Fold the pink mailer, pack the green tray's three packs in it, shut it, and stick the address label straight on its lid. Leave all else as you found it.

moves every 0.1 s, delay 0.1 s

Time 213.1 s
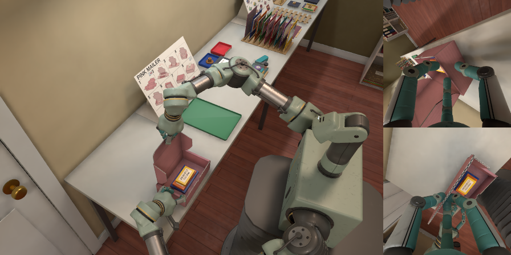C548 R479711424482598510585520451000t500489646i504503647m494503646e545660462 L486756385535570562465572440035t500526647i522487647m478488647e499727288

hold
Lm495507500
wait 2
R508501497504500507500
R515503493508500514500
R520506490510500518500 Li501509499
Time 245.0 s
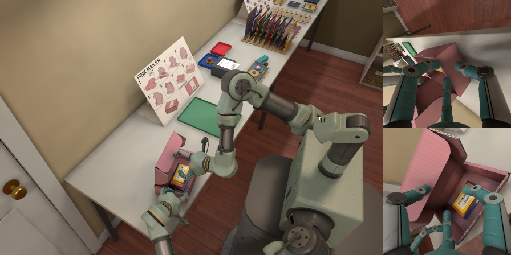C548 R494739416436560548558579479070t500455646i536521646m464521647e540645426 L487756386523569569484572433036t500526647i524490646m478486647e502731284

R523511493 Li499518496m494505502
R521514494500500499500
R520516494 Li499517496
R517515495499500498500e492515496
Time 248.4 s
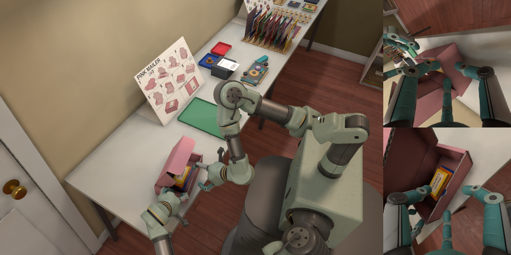C548 R513750410445572541569568475068t500457646i536521646m464521647e535655426 L487756387524570568481572433035t500526647i523490646m477488647e502730284

R505458500488496481500 L499494502499502502500i498501500
R500458501487497481500 L499495501500502501500i500496501
R496459502487497481500 L500498502500501501500i501495501m496503500
R493460504487498481500 L500499502m503494500
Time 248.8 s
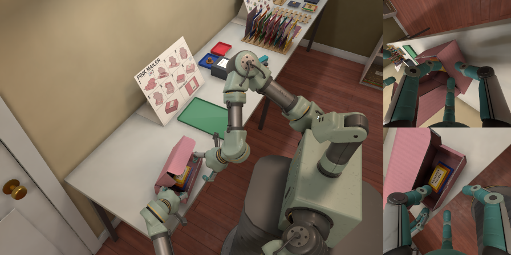C548 R515735410462589527584545470068t500457646i536521646m464521647e547644448 L486755387524571567477571433035t500526647i521490646m473495648e501729285

R488465506488498481500 L501500502m505492499
R482469508488498481500 Li501499500
R477475510488498481500 Lm502496499
R472479511488499481500
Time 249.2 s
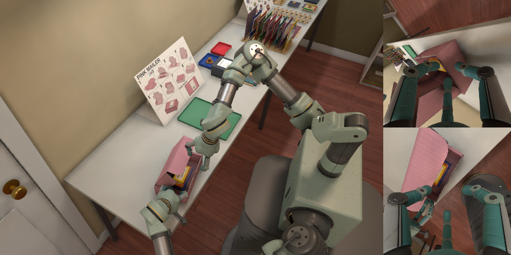C548 R510723411484598512592519467068t500457646i536521646m464521647e555642460 L486755388523571567477571433035t500526647i522487647m477488647e500729286

R468486513489499481500
R466493513490499482500
R467502513492500483500
R471509511494500485500
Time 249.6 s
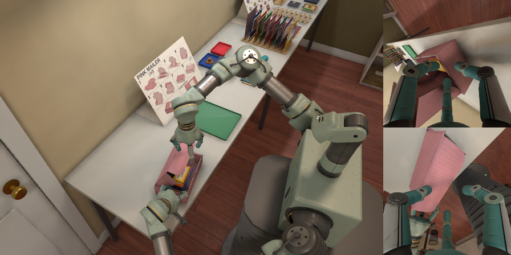C548 R498719416508600498594492467068t500457646i536521646m464521647e551647460 L486755388523571567477571433036t500526647i522487647m477487646e500729286

R479515508495500488500
R487516505497499491500
R495511503
hold
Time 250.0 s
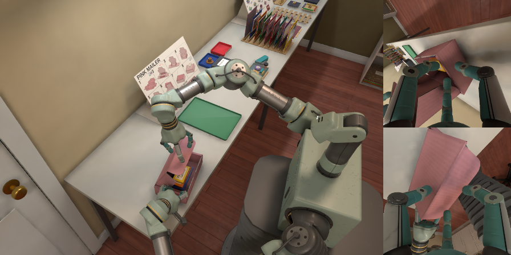C548 R491724418524597492591475468068t500457646i536521646m464521647e542656452 L486755388523571567477571433036t500526647i522487647m477487646e500729286

hold
R502499500
L501499501
hold
hold
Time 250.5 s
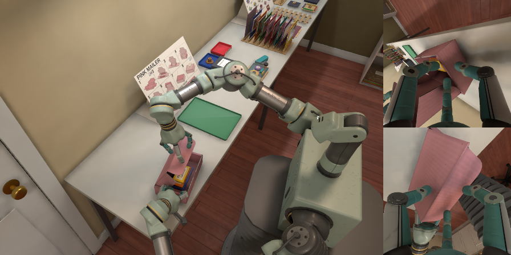C548 R491725418524597492591475468068t500457646i536521646m464521647e541657451 L486755388523571567477571433036t500526647i522487647m477487646e501729286

hold
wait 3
R503498501
hold
hold
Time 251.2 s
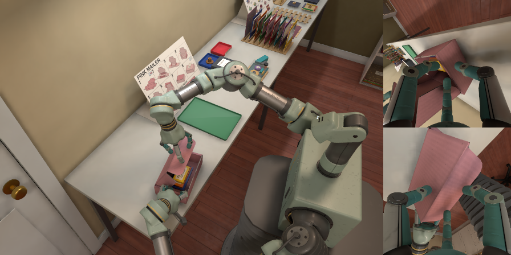C548 R491725418524597492591475468068t500457646i536521646m464521647e541657452 L486755388523571567477571433036t500526647i522487647m477487646e500729286

hold
R509504498501500504500 L502501500
R516509496502500508500 L502504499
R521514494504501512500 L502505499
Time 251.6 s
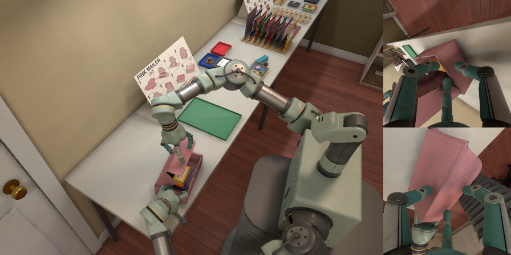C548 R492726418521597493592478468068t500457646i536521646m464521647e542656453 L486756388523571567477571433036t500526647i522487647m477487646e501729286

R521516494505501514500 L502505499
R518519495505500515500
R514521496505500516500 L502504499
R510525497505500516500t500501501e505500508 Li501503500m501502500
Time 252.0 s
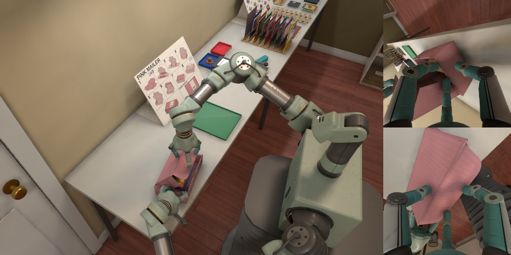C548 R498731416503600499594497467069t500456646i536521646m464521647e547655461 L486757387523570567477571434037t500526647i522485646m477485647e501730285

R507530498505500515500t500502501i499499500m502499500e500504504 Lm501503500
R504534500505500513500t500510500i493495499m508495499 Li502504500
R503534501505500511500t500513499 Lm502504500
R502525501503500507500 Li501505500
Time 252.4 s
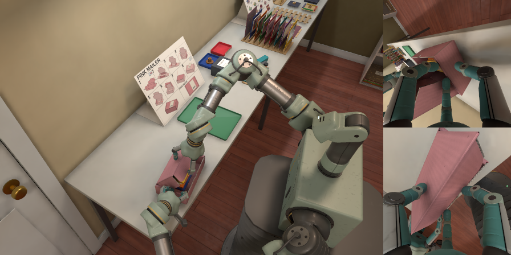C548 R498738415483598505593518467071t500448647i535521646m466520646e549654463 L487757387523570567477571434037t500526647i522485646m478485646e501730285

Rm502499499 Li500502501m498505501
R503509501 Li500502500m498505501
Rt500513499i497497499m502499499 Lm497506501
Rt500514499i496496499m503498499 Li499502500m496506501
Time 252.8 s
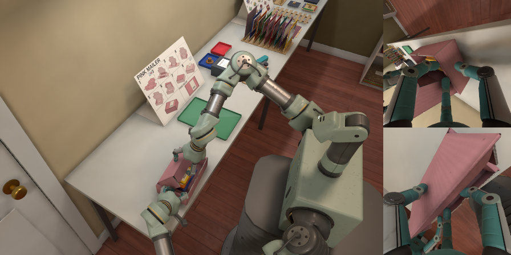C548 R498743416474596508591527467062t500450646i529519645m472516645e548655463 L487757387523570567476571434036t500526647i523487647m480485646e501730285

Rt500515499i495496499m504498499
Rt500516498i495495498m504498499 Lm495507501
Ri494494498m504498499 Li499501499
Rt500515499i497496499m501499500 Lm494507501
Rt500512499i500498500m497501501 Li499501499
Rt500510500i503499501m494502502 Lm493507501
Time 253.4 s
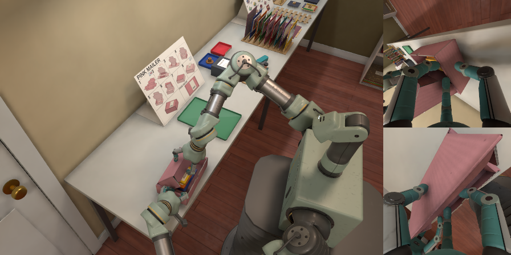C548 R498743416474596508591527467058t500451646i527518645m476515644e548655463 L487757387523570568476571434035t500526647i523487647m480486646e501730285

R501502501498503492500t500508500i504500501m494503501 Lm493508501
R497495502496506487500t500508500i504500501m495503501
R494490503495507483500t500509500i502499500m498501500 Lm492508501
R493486504494507483500t500512499i496494498m504497499 L500502500i499500500
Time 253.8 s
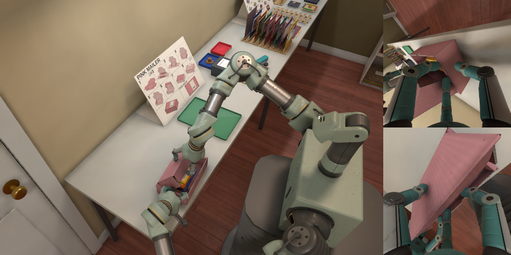C548 R497742416479598507591522464065t500451646i531521646m470518646e548655463 L487757387523570568476571434035t500526647i522488646m479486647e501730285

R495485503493505483500t500512499i494493498m506495499 L500500500m492509500
R497486502493503485500t500509499i496495499m504496499 L500498499499501500500
R499488501494501487500t500507500i499497500m501498500 L501496497500503499500i501500500m492509500
R500489501494500488500t500505499i502497500m498501500 L503496494502506498500
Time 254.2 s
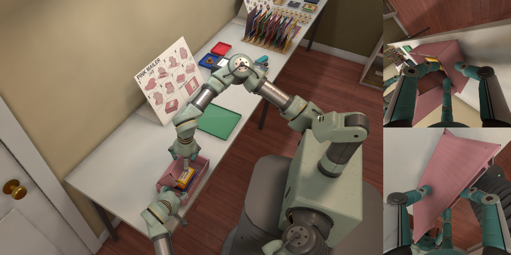C548 R496738416498600501590503457058t500456646i528520646m472517645e546657461 L487756387523570568476571434036t500526647i522488646m477487647e501730285

R501492500t500504499i504497500m497502500 L505496494503507498500m496506500
R501495500498499496500i504498500 L506496495504507498500m501500500
Rt500502500m497501501 L508496498504505499500m505494500
Ri503499500 L509497500504502498500m506493500
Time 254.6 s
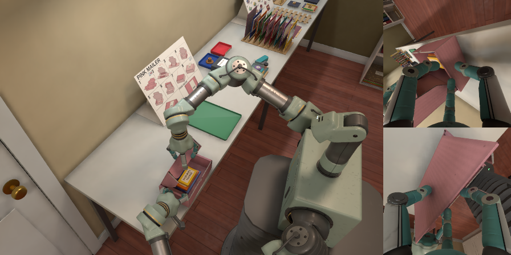C548 R495735416511599495590488457060t500457646i530520646m471518645e545658460 L488755385530567568473574439038t500526647i523488646m471494647e501729284

R502499501 L508499501
Rt500502500m498500500 L505499501
hold
hold
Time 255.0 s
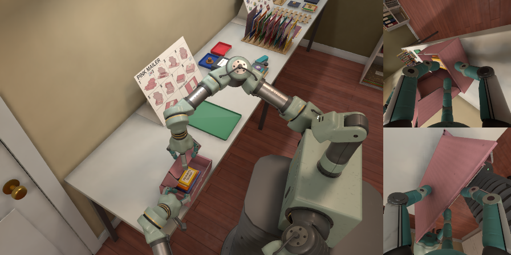C548 R495735416511599495590488458062t500457647i531521646m469519646e545658459 L490755385533564569473577442036t500526647i523488646m477487647e503731283

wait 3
R501500501
hold
Rt500501500
hold
hold
Lt500495500i496502500m505502500
hold
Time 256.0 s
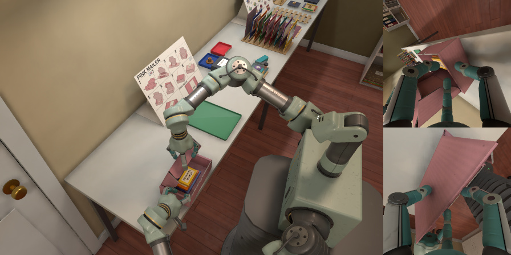C548 R495735416511599495590488458063t500457647i532521646m468520646e545658459 L490755385533564569473577442036t500526647i523488646m477487647e503731283

Lt500495500i496502500m505503500
Lt500496500i496502500m505503500
Lt500497499i497501499m504502498
Lt500489495i487507494m514508493
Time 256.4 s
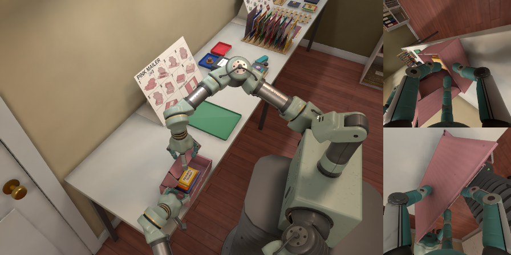C548 R495735416511599495590488458063t500457647i532521646m468520646e545658459 L490755385533564569473577442025t500520647i518490646m482490647e503731283

Lt500499499i499501499m502501499
Lt500494498i492504497m508505497
Lt500491496i488507494m511507494
Li487507493m513507492
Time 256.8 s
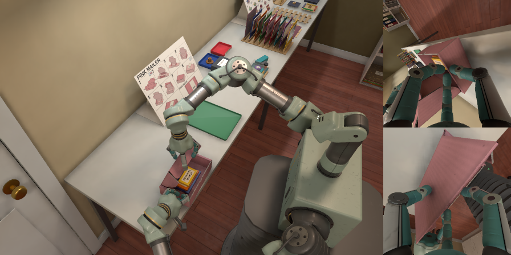C548 R495735416511599495590488458063t500457647i532521646m468519646e545658459 L490755385533564569473577442011t500514644i512493644m490494644e503731283

Lt500507503i508496504m491495504
Lt500509504i509494505
Lm491494505
hold
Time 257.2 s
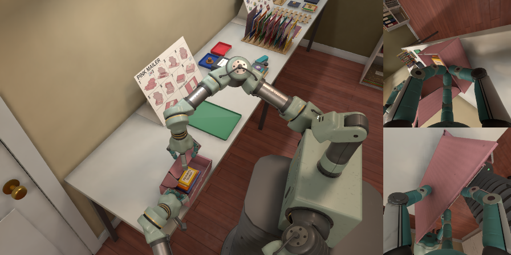C548 R495735416511599495590488458063t500457647i532521646m468519646e545658459 L490755385533564569473577442011t500515645i512494645m489494644e503731283

hold
L500499500499500501500t500507500i507496500m493496500
L499499499498501501500t500516500i514492500m486492500
L498498499498501501500t500522500i520489500m480489500
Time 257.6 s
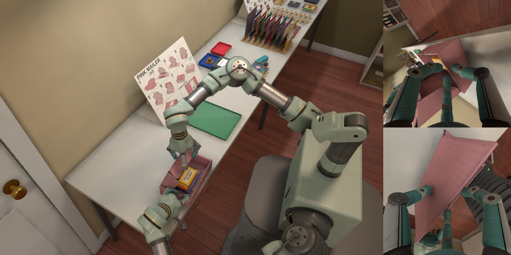C548 R495735416511599495590488458063t500457647i532521646m468519646e545658459 L490755385532565569473576441026t500521646i518490646m482490647e502731283

L499498499498501501500t500525500i523487500m477487500
L499498499498500501500t500526500i524486500m476486500
L498498499498500501500
L497497499498501502500m486490499
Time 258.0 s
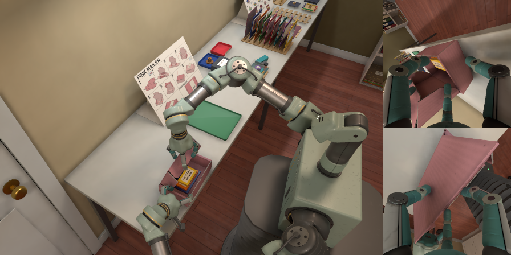C548 R495735417511599495590488458064t500456647i532521646m468519646e545658459 L489755384533567567471575440077t500548647i541477647m461479647e502729284

L497497499498501502500m488491499
L498498499498501502500m488491498
L498498499498500502500m489491498
Rt500507499i499496500m502498500 L498497499498500502500m490491498
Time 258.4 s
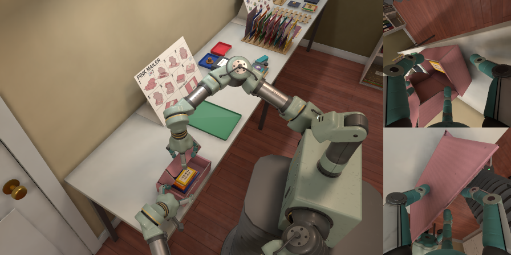C548 R495735417510599495590489457066t500453647i531522646m468519646e545658460 L488755384532569564469572438098t500558646i550471646m452474647e501728284

Rt500510499i496494499m505497499 L498497499m491491499
Rt500511499i496493499m506497499 L498497499499501501500
Rt500510499i498493499m504498499 L498497500498501501500m492492499
Rt500508499i501495500m501500500 L498497500
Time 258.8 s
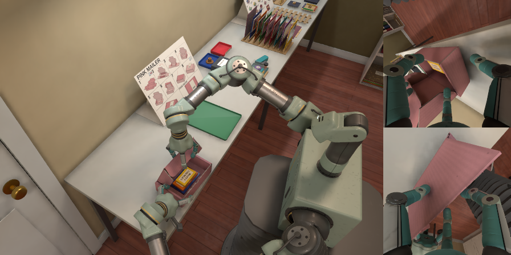C548 R495735417510599495590489457059t500455647i528522646m472516645e545658460 L487755383532571562468570436101t500558646i550471646m449470647e500726284

Rt500506499i503496500m498501500 L498498501499500502500
Rt500504500i504497500m497502501 L498499501499500502500
Ri505497500m496502501 L498499501498500502500m493495499
Rt500504500 L498499501
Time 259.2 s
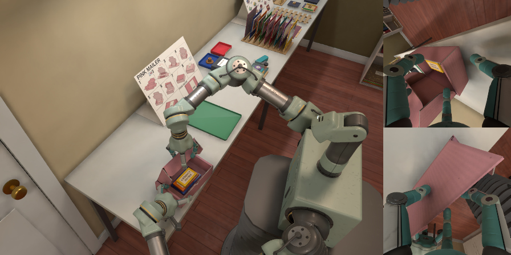C548 R495735417510599495589489457060t500455647i528521646m471517646e545658460 L486755383531573560467568435101t500558646i550471646m449469647e499725285

Ri504497501 L499499501499499501500
Rt500503500m498501500 L499499501499499501500m495496499
Ri504498501 L499499501498500501500m495497499
L499499501498500502500m496497499
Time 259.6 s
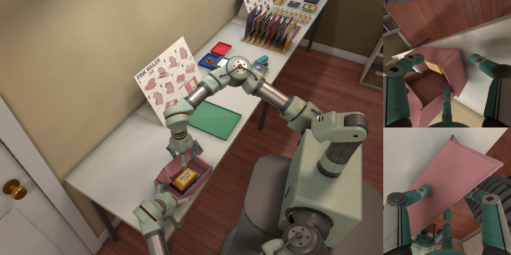C548 R495735417511599495590488457063t500455647i530522646m468518646e545658460 L485756383530575559467566433102t500558646i550471646m447469647e498724286

L499499501
L499499501499500501500m497498499
L499499500499500501500m498498499
L498499501498500501500
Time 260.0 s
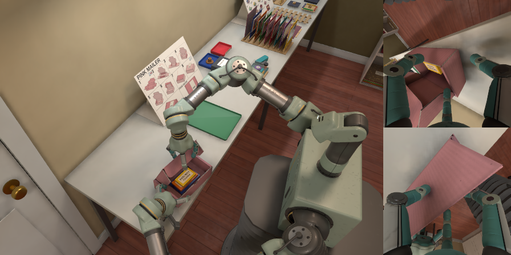C548 R495735417511599495590488457064t500455647i531522647m467519646e545658459 L484756383529576558466565432102t500558646i550471646m448470646e498724287

hold
L499499501498500501500m498498500
L499500501
L500500500499500501500
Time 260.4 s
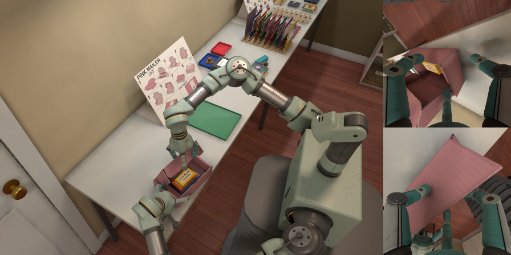C548 R495735417511599495590488457065t500455647i531522647m467519646e545658459 L483756383529578555465562430101t500558646i550471646m449470646e497723288

hold
L501498500m498499500
hold
hold
Lm498499500
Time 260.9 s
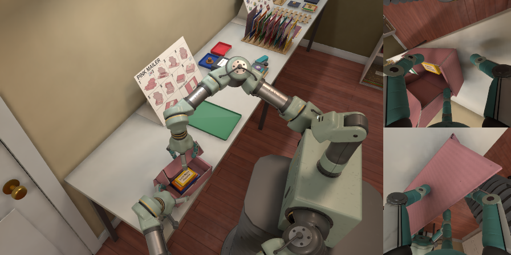C548 R495735416511599495590488457065t500454647i531522647m467519646e545658459 L483757383528579555465562430101t500558646i550471646m449470646e497722288

L501499499
L500499495m499500500
L497499491
L493499492500503500500
L487500496500507500500
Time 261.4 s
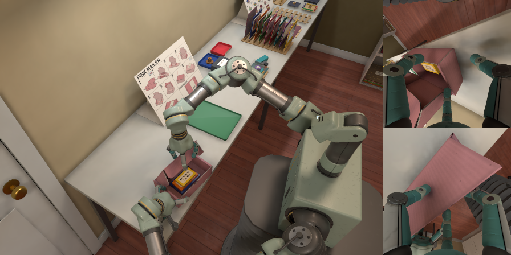C548 R495735416511599495590488457065t500455647i532523647m467519646e545658459 L482757382528579555464562430101t500558646i550471646m449471647e497722287

L480500504500512500500m501500500
L474499510500515501500
L473498513499516500500
L477498512499514501500
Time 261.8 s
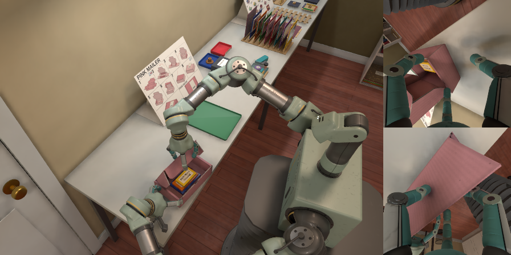C548 R495735416511599495590488457065t500456647i533523647m467519646e544658459 L476757382535578551456562435101t500558646i550471646m449470647e494719293

L488498511500509501500
L498499508500505501500
L503499505
L503499502
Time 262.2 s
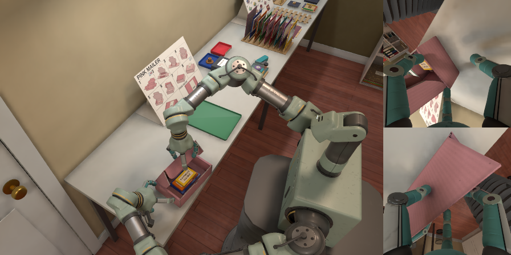C548 R495735417511599495590488458065t500456647i533523647m467519646e544658459 L470757386541579546447562442101t500558646i550471646m449470647e491714304

hold
hold
hold
L506499498500499500500
L510499497500498500500
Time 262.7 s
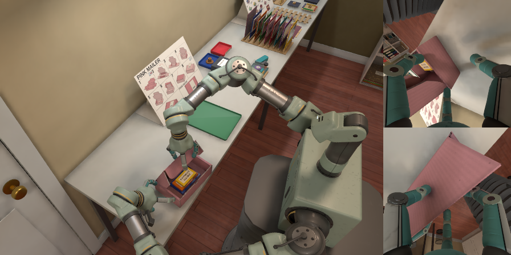C548 R495735416511599495590488458065t500456647i533523647m467519646e545658459 L470757386541579545447561442101t500558646i550471646m449470647e490714304

L512500497500497500500
L511500500
L510501503
L509501506
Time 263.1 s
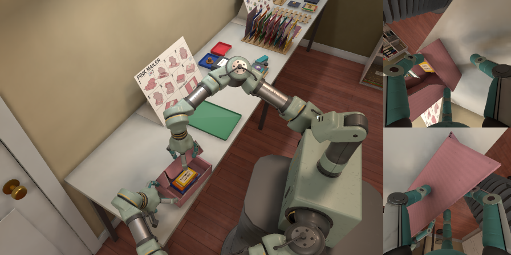C548 R495735416511599495590488457065t500456647i533523647m467519646e545658459 L473758385540579547449561440101t500558646i550471646m449470647e491716301

L506501506
L504502504
L502504502m501500500
L502506501
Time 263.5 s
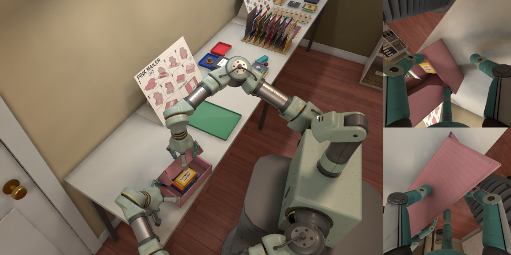C548 R495735416511599495590488457065t500456647i533523647m467519646e545658459 L475758387540579547449562440101t500558646i550471646m450471647e492717301

L502506500m500501500
Li499501500
R501499501 Lm500503501
Li499503501m501505501
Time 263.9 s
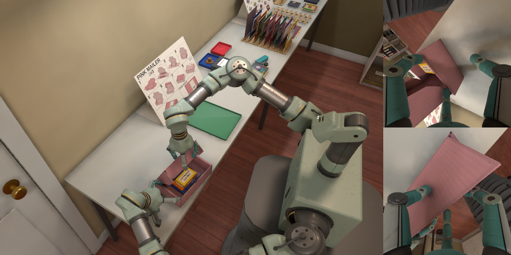C548 R495735416511599495590488457065t500456647i533523647m467519646e544658459 L475759387540578548449562441103t500558646i551469646m449468646e492718301

hold
Li499504501m501506501
hold
R501499500500501500500 Lm501507501
R501499498500506500500 L502505501i499505500
R502500496500512500500 L502506501m501507501
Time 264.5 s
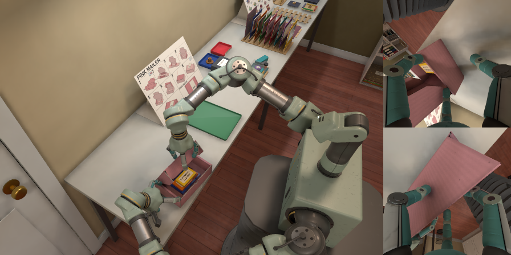C548 R495735416511599495589488457065t500456647i533523647m467519646e544658459 L475759387540578548449563441102t500558646i551469647m450469646e492718301

R502501495500516500500 Li498505500m501508501
R502501494500516501500
R504504494502512503500
R508507493504507505500 L502507501m501509501
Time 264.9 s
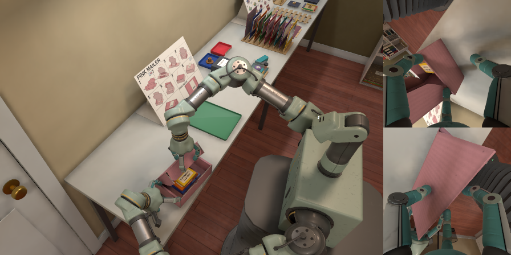C548 R496735414510599493581488442065t500456647i535522647m467519646e544658460 L475759387540578548449563441102t500558646i551470646m450469646e492718301

R511510492505503507500 Li497506501
R512511492505501507500
R509507494503500505500 Lm500510501
hold
